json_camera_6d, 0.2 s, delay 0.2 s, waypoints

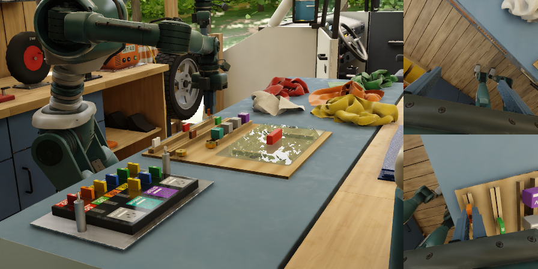R 28 -81 1618, 4 96 28, 87 11 -48, 8. L 10 -353 1894, 3 96 28, -3 29 -96, 110. Base. Camera 435, -3 -96 -29
{"right": {"position": [0.028, -0.081, 1.618], "rotation": [0.488, -0.265, 0.832, 0.872, 0.109, -0.477], "gripper": 0.008}, "left": {"position": [0.010, -0.353, 1.894], "rotation": [0.999, -0.022, -0.039, -0.031, 0.286, -0.958], "gripper": 0.110}, "base": [0.000, 0.000, 0.000]}

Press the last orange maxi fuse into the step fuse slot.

{"right": {"position": [0.004, -0.093, 1.539], "rotation": [0.644, -0.241, 0.726, 0.764, 0.155, -0.627], "gripper": 0.000}, "left": {"position": [0.010, -0.353, 1.894], "rotation": [0.999, -0.023, -0.039, -0.031, 0.286, -0.958], "gripper": 0.110}, "base": [0.000, 0.000, 0.000]}
